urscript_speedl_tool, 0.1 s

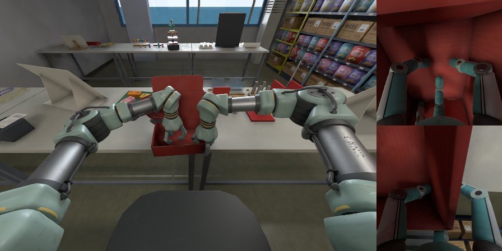R 78 486 372, 0 100 0, 90 0 -43, 39, tips 0 -27 144, 26 15 145, -23 12 144. L -74 492 440, 0 100 2, -49 -2 87, 43, tips 0 32 145, 25 -14 144, -25 -14 144. Base. Head 0 42. Camera 507, 0 68 74, 100 0 0

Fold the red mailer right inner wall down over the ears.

speedl(in_tool([-0.005, 0.016, 0.008, 0.00, 0.00, 0.00]), a=5) # right
rq_move(219) # right
set_thumb([0.000, 0.018, 0.001]) # right
set_index([-0.020, -0.011, -0.004]) # right
set_middle([0.024, -0.002, -0.005]) # right
speedl(in_tool([0.000, 0.000, 0.000, 0.00, 0.00, 0.00]), a=5) # left
rq_move(160) # left
set_thumb([0.000, 0.000, 0.000]) # left
set_index([0.000, 0.000, 0.000]) # left
set_middle([0.000, 0.000, 0.000]) # left
set_base([0.000, 0.000, 0.00])
set_head([0.00, 0.00])
